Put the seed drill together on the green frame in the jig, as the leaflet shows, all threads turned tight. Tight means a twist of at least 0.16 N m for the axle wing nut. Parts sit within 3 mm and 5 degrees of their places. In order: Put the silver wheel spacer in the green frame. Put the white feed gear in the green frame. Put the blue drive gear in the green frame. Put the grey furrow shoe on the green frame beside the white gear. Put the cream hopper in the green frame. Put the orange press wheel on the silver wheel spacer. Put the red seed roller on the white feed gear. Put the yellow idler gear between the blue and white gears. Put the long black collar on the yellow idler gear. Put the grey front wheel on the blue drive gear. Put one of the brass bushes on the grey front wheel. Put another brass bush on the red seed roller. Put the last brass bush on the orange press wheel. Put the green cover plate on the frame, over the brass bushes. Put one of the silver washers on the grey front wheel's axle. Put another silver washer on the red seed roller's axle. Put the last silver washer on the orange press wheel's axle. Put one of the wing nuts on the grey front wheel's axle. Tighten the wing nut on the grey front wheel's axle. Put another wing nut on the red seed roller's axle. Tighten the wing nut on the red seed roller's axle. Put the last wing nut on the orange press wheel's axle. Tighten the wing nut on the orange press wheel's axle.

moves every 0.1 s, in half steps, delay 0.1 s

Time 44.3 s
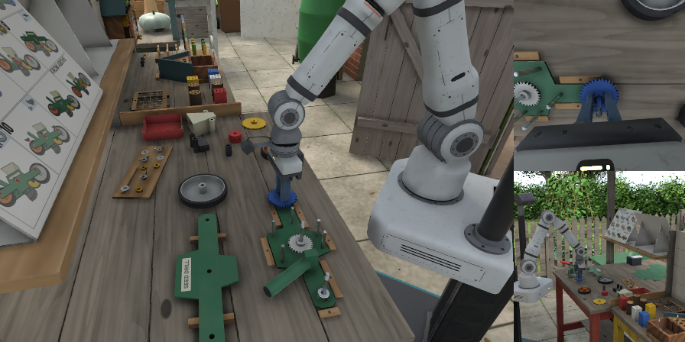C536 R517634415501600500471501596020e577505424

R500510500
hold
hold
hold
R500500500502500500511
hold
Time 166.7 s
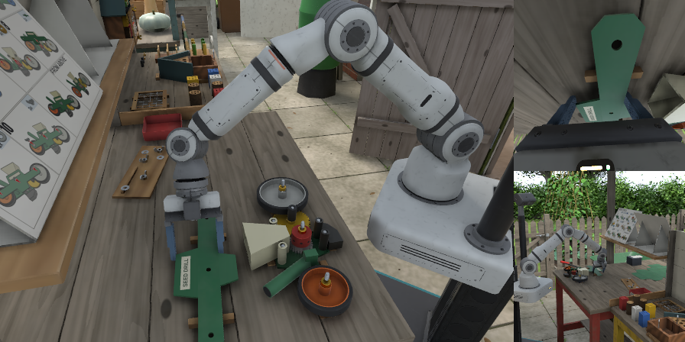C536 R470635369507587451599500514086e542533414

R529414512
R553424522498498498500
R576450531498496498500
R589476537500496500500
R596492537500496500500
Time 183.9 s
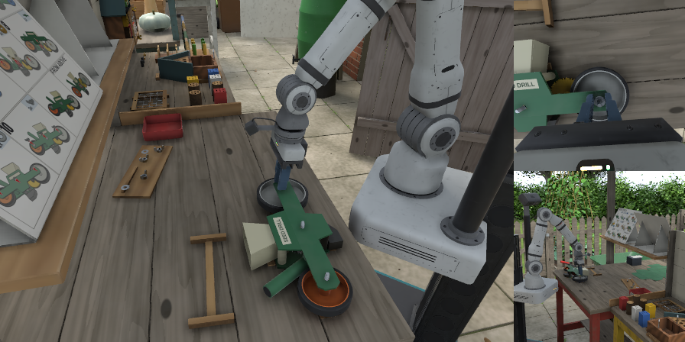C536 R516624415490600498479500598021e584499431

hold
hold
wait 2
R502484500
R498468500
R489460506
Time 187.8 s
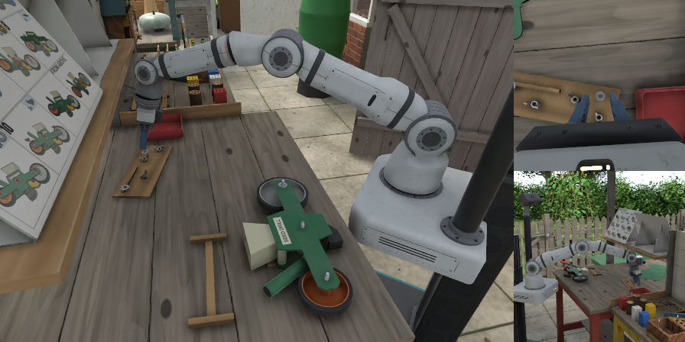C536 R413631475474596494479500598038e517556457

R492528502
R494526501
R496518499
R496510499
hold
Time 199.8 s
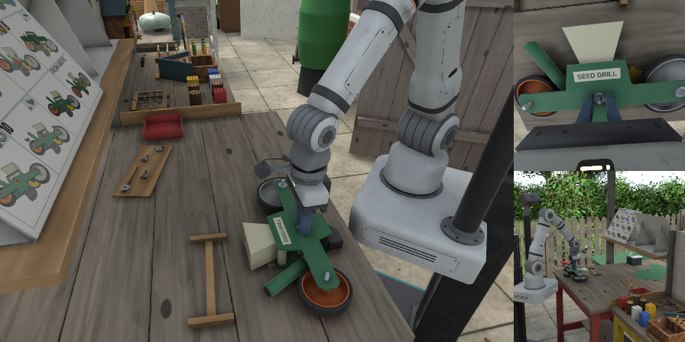C536 R525625379501600500479500598020e580501417

hold
hold
hold
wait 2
R500484500
R498468500
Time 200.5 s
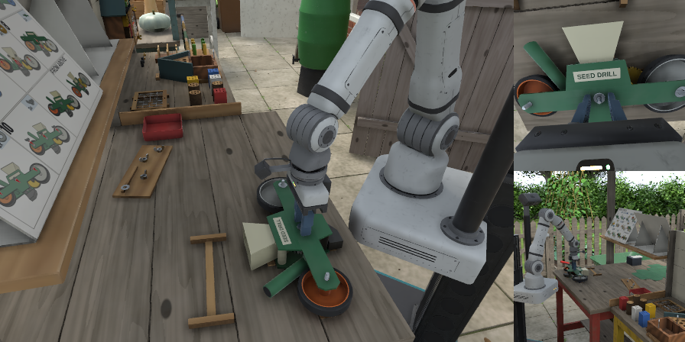C536 R525625379501600501479500598031e580501417

R489460506500500502500
R474464514499500504506
R446478525499500506500
R424494536498500509500
R407502544498500511500
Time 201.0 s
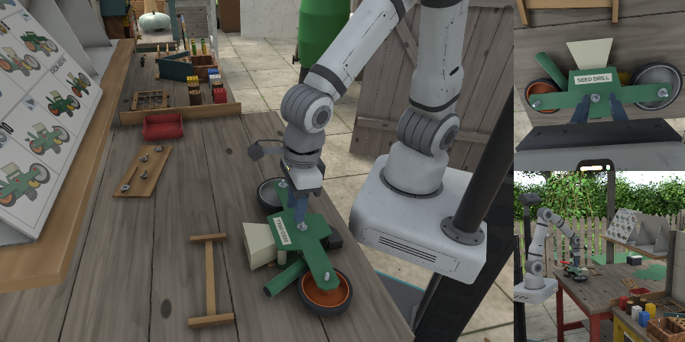C536 R519616382498600500479500598038e582500420

R400500549499500513500
R396500550499500515500
R396500550499500515500
R396500550497498513500
R398500550497498513500
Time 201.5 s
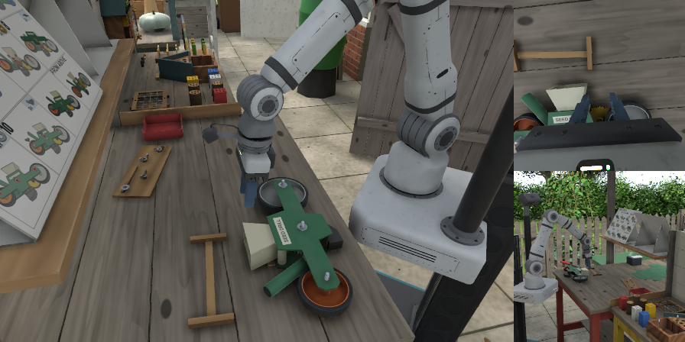C536 R493617394488599498480500598037e570504422

R396502550499500515500
R396500548499500515500
R396500548497500515500
R398500550497500515500
R398500550499500513500
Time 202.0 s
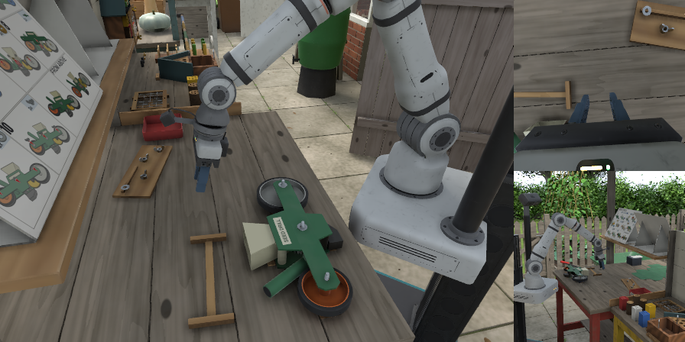C536 R465617407476597495479500598037e556510426

R398498548499500513500
R398500548497500515500
R398500550497500515500
R398502550499502515500
R399508545499500513500
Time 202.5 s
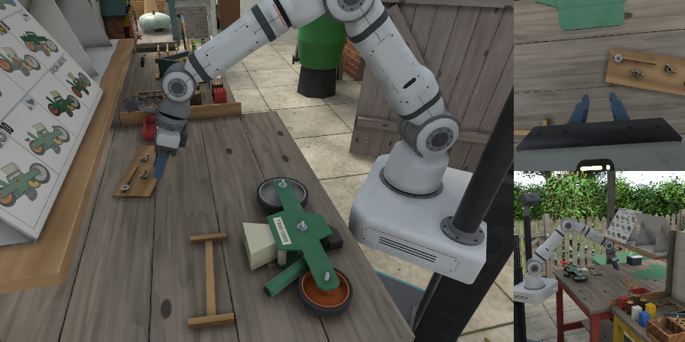C536 R440617419466594492479500598037e541521431

R413524532498500511500
R429540521498500509500
R452544506
R473538497
R487526497
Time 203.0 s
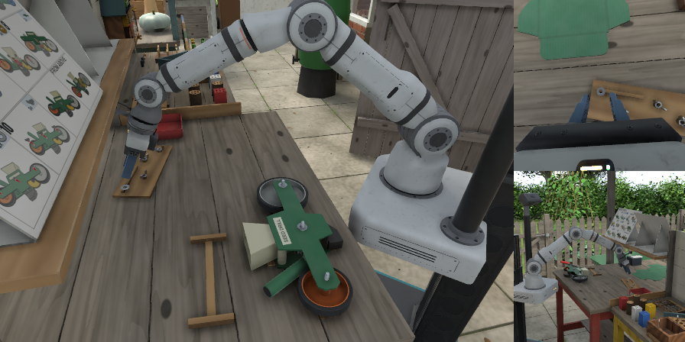C536 R417625427458590491479500598037e527536434

R493516497
R496506499
hold
hold
hold
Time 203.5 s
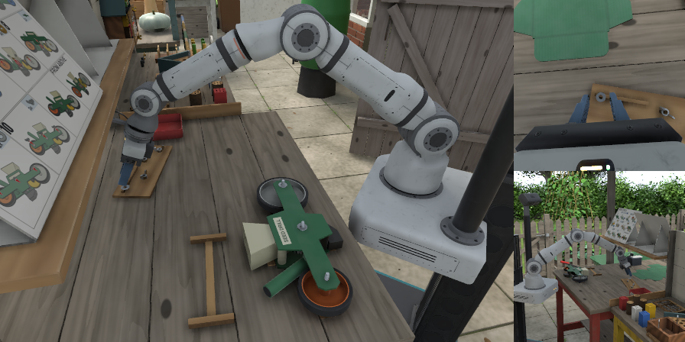C536 R414628427458590491479500598037e525539434

hold
R496510501500500500492
R490522502
R488528502
R488526500
R492518500
R496512499
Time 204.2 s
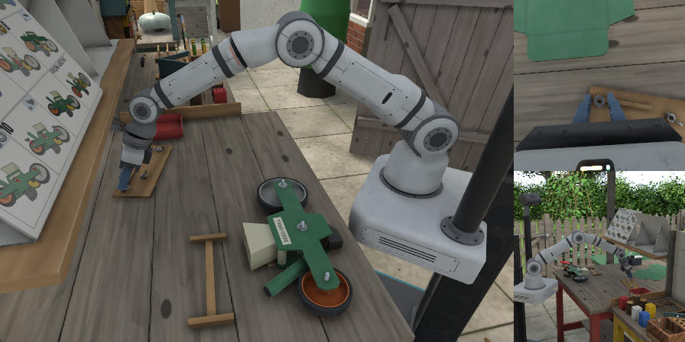C536 R412634427458590491479500598029e522543434

R498504498
hold
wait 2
R500502500500500500497
hold
hold
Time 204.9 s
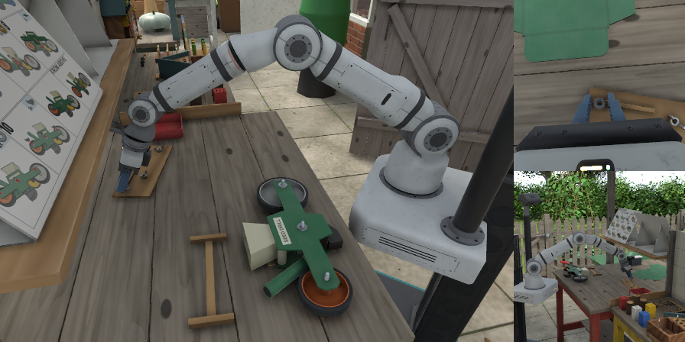C536 R411635427458590491479500598029e521544434

R500502500500500500497
hold
R500502498500500500497
hold
R500502498500500500497
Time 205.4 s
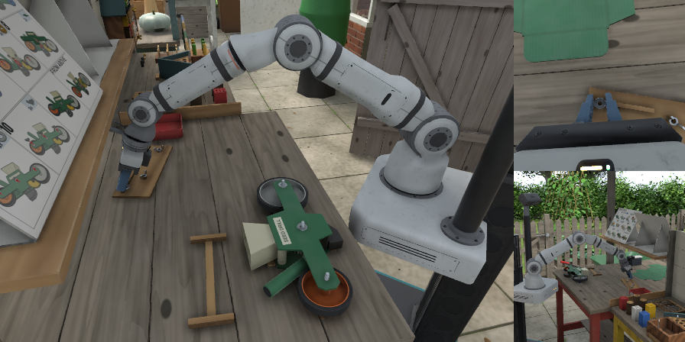C536 R411635427457590491479500598021e521544434

hold
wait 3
R512494498500500498490
R527488492500500498490
R549488480500500500490
R567494468
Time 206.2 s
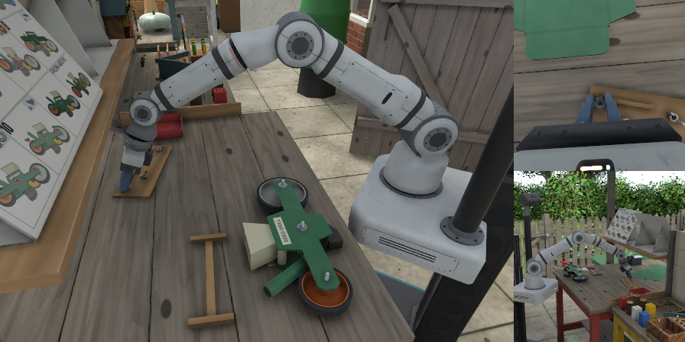C536 R414634427458590491479500598020e523541434

R581500459
R587502457
R580502463
R563504471
R537516482
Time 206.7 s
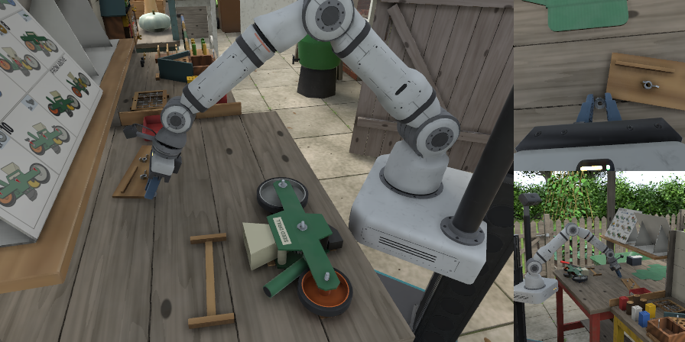C536 R434634417458590491479500598020e535527429

R518526490
R505526497
R502516500500500500511
R500506500
R500502500
